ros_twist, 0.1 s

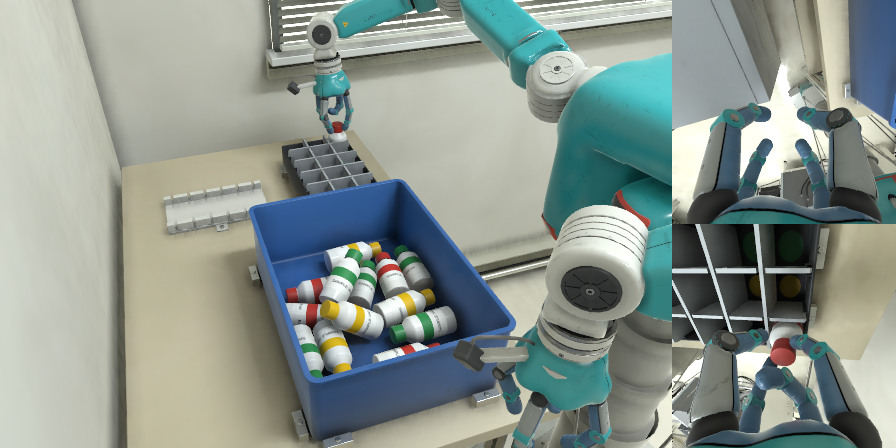R 232 -715 109, -7 13 -99, -84 -54 -1, 1, tips 0 -31 123, 18 0 127, 0 -17 79, -19 0 128. L 482 123 201, -1 1 -100, 27 -96 -1, 43, tips 0 28 123, 28 0 123, 0 -28 123, -28 0 123. Base. Camera 818 296 693, -40 -69 -60, -86 50 -1

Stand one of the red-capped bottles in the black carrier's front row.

right_twist: {linear: {x: 0.000, y: 0.000, z: 0.000}, angular: {x: 0.00, y: 0.00, z: 0.00}}
right_gripper: {position: 0.001}
right_thumb: {thumb_x: 0.000, thumb_y: 0.000, thumb_z: 0.000}
right_index: {index_x: 0.129, index_y: 0.000, index_z: 0.022}
right_middle: {middle_x: 0.000, middle_y: 0.000, middle_z: 0.000}
right_ring: {ring_x: -0.139, ring_y: 0.000, ring_z: 0.026}
left_twist: {linear: {x: 0.000, y: 0.000, z: 0.000}, angular: {x: 0.00, y: 0.00, z: 0.00}}
left_gripper: {position: 0.042}
left_thumb: {thumb_x: 0.000, thumb_y: 0.000, thumb_z: 0.000}
left_index: {index_x: 0.000, index_y: 0.000, index_z: 0.000}
left_middle: {middle_x: 0.000, middle_y: 0.000, middle_z: 0.000}
left_ring: {ring_x: 0.000, ring_y: 0.000, ring_z: 0.000}
cmd_vel: {linear: {x: 0.000, y: 0.000}, angular: {z: 0.00}}
